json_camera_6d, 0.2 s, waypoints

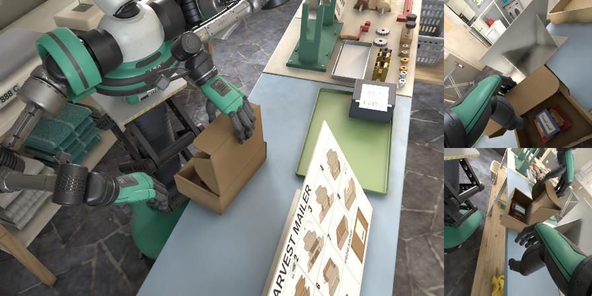R -180 134 806, 8 68 73, 74 -53 41, 40, tips 15 20 124, 21 75 125, 4 76 125, -13 77 122, -27 78 109. L 15 -39 856, 12 70 70, -78 -37 51, 66, tips 15 -7 124, 21 -89 125, 4 -89 125, -13 -87 122, -28 -86 109. Base. Camera 784, -9 -68 -73
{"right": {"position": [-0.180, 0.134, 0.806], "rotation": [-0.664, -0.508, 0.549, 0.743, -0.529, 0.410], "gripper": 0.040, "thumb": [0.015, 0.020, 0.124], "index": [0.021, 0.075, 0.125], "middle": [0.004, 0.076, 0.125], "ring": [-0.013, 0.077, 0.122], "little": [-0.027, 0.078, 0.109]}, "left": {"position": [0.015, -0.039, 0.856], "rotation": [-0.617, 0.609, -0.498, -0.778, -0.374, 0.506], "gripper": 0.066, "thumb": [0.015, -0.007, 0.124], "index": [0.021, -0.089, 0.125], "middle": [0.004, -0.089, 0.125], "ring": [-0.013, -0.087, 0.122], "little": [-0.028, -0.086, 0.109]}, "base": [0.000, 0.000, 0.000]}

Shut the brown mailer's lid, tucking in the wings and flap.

{"right": {"position": [-0.175, 0.129, 0.811], "rotation": [-0.669, -0.491, 0.557, 0.737, -0.536, 0.412], "gripper": 0.043, "thumb": [0.015, 0.018, 0.125], "index": [0.021, 0.075, 0.126], "middle": [0.004, 0.076, 0.125], "ring": [-0.013, 0.076, 0.122], "little": [-0.027, 0.078, 0.109]}, "left": {"position": [0.019, -0.066, 0.832], "rotation": [-0.617, 0.609, -0.499, -0.778, -0.374, 0.506], "gripper": 0.096, "thumb": [0.016, 0.011, 0.123], "index": [0.021, -0.104, 0.125], "middle": [0.004, -0.105, 0.125], "ring": [-0.013, -0.103, 0.122], "little": [-0.028, -0.102, 0.103]}, "base": [0.000, 0.000, 0.000]}
